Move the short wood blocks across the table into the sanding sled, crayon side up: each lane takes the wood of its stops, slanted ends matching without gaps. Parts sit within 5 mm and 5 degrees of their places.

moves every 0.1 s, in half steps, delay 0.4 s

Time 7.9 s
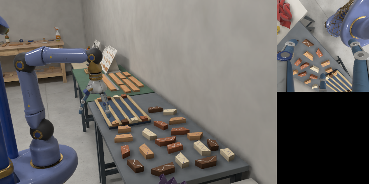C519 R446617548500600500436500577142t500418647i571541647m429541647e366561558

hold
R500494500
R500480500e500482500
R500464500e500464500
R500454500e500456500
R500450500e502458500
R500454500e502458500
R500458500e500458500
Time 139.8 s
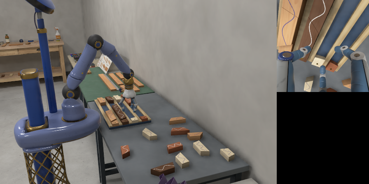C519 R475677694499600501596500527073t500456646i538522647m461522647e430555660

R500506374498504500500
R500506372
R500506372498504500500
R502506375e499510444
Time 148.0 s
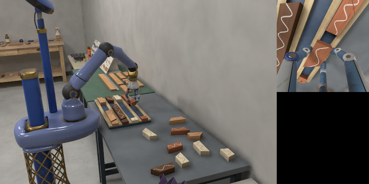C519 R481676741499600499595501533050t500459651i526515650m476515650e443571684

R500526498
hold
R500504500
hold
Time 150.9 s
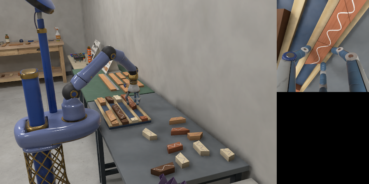C519 R480684749498600501594501533061t500455649i531519649m471518648e446578690

R568492442501572494500t500503500e507494479
R576496434501582494500
R581498431503586495500i499500500
R580498433504586493500
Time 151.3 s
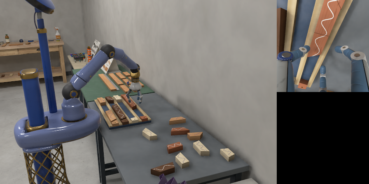C519 R485680746499600502598500518075t500453647i539523647m462522647e445575688

R581500431504588493500
R581500431506586493500t500501500
R581500431508584494500
R579502431510584492500
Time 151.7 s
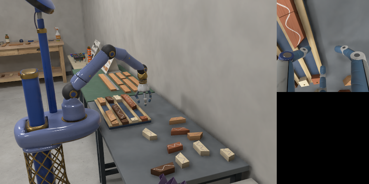C519 R501679733504600502592497461073t500455647i539522647m461522647e447574684

R579506431510586492500
R581506431512586493500
R580508433512586493500
R580508433514586493500e533540481
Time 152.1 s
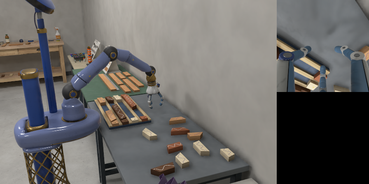C519 R520679716510599503542498409072t500456647i538522647m461522647e450577681

R578508433516584494500
R579508431516584494500
R580508433516584494500
R578508434518582494500
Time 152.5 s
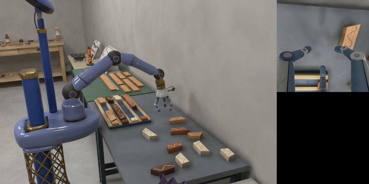C519 R538680701516599503478506403072t500456647i538522647m461522647e456584679

R570506441518572494500
R557504452514560493500
R541502469510542494500
R525500481507526498500
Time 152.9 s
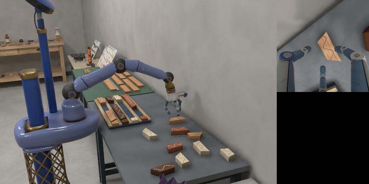C519 R555682687521598503426518436072t500456647i538522647m461522647e464595674

R513500491
hold
R500500500500500498500
hold
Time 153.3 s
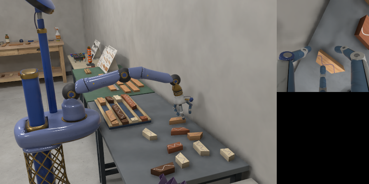C519 R566683678525597503408525471072t500456647i538522647m461522647e470609669

R500498500
hold
hold
B500499500
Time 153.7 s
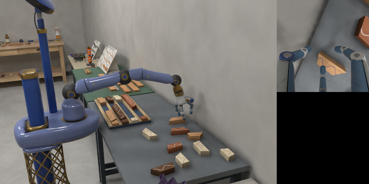C519 R567683677526597504407526474072t500456647i538522647m461522647e471612668

B500494500
B500487500
B500479500
B500472500
B500466500
B500461500
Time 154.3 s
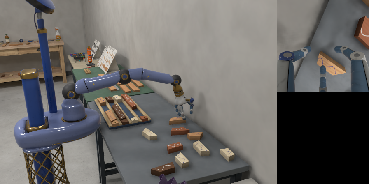C519 R567683676526597503407526474072t500456647i538522647m461522647e471611667

B500456500
B500451500
B500446500
B500443499
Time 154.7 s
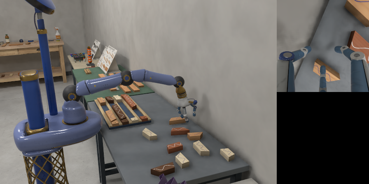C519 R571683667526597503407526474072t500456647i538522647m461522647e475611656

B500440499
B500440500
B501438500
B501439500
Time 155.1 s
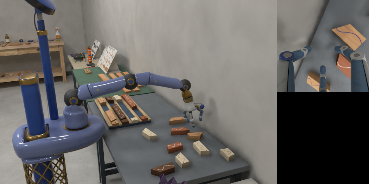C519 R578683646526597503407526474072t500456647i538522647m461522647e482611636

B500440500
B500442500
B500445500
B500448500
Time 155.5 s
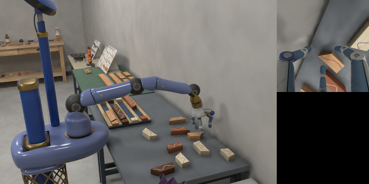C519 R587683621526597504407526474072t500456647i538522647m461522647e490611612

B500452499
B500457499
B500464500
B500470500
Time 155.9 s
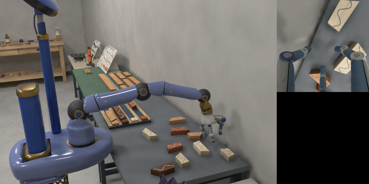C519 R595683597526597504407526474072t500456647i538522647m461522647e499611588

B500476500
B500483500
B500490500
hold
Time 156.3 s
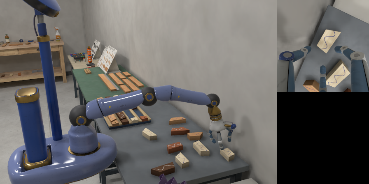C519 R601683579526597504407526475072t500456647i538522647m461522647e505611570

hold
hold
hold
Rt500495500i495497500m504497500
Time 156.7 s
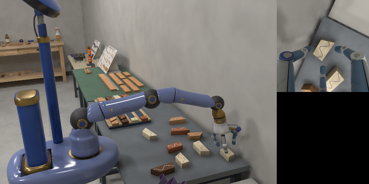C519 R604683572526597504407526475072t500456647i538522647m461522647e507611563

Ri496497500
Ri496497500m504497500
Ri496497500m504498500
Ri496498500m504498500
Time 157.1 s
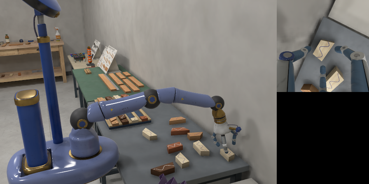C519 R604683572526597503407526475072t500456647i538522647m462522647e507611563

Ri496498500m504498500
Rm504498500
hold
hold
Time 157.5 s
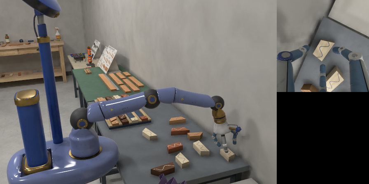C519 R604683572526597503407526475068t500451647i533519647m466519647e507611563

hold
R496522499
R494544499
R496548499
R498538500
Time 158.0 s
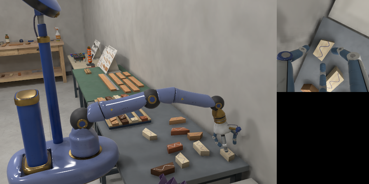C519 R604683572526597503407526475062t500451647i530517647m471517647e507611563

R498530500
R500520500
hold
hold
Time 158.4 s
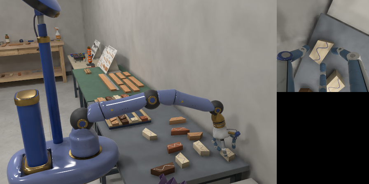C519 R603690572526597503407526475062t500451647i529517647m471517647e508613563

hold
Rt500507500i498499501m502499501
Rt500503502
Rt500503502i498499501m502499501
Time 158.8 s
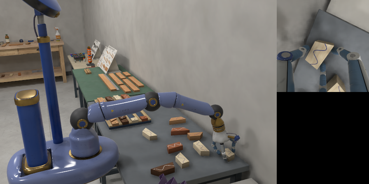C519 R603694572526597503407526475062t500451647i529517647m471517647e508615564

Rt500503502i498499501m502499501
Ri498498501m502499501
Rt500505501i498498501m502498501
Rt500505501i498498501m502498501
Rt500506501i498498501
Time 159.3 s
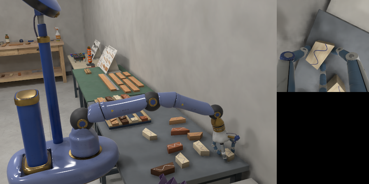C519 R603694572526597503407526475057t500455649i528516648m472516648e508615564

Rt500507500m502497501
Ri497497500
Rm502496500
hold
R500500500
R500490500
R500476500
R500456500
R498444500
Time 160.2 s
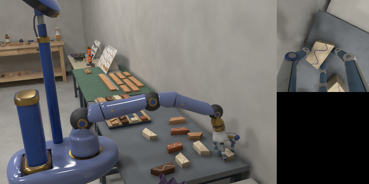C519 R603694572526597503407526475053t500457651i526516650m474516651e508615564

R487454495
R474472490
R447486479
R421492469
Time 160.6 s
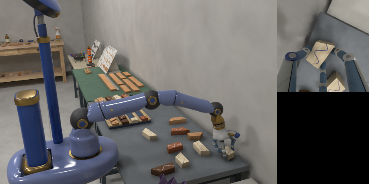C519 R603689572526597504407526475052t500458651i525516650m474516651e507612564

R398496461
R386502460
R396506462
R415506467
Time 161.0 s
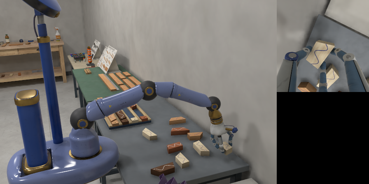C519 R597683569526596504407526474052t500458651i525516650m474516651e503598564

R442504478
R462502487
R483502494
R497500497
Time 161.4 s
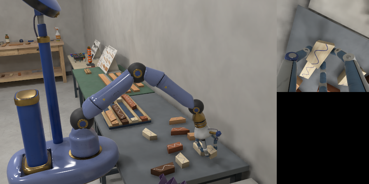C519 R575683561527596504407527474052t500458651i525516650m474516651e491577562

hold
hold
R501518502499500506500
R503536503497498512500
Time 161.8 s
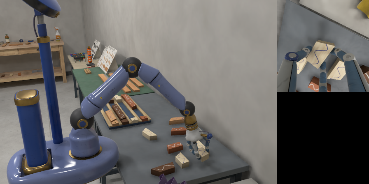C519 R566683558526596503407526474052t500458651i525516650m474516651e487571561

R505540503
R502534500
R498524500
R500516500
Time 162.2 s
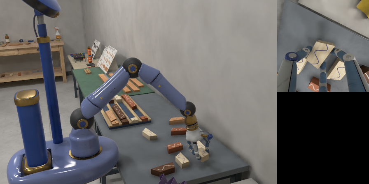C519 R566685558524597503406524474052t500458651i525516650m474516651e488573561

hold
hold
hold
Rt500504500i499498500m501497500
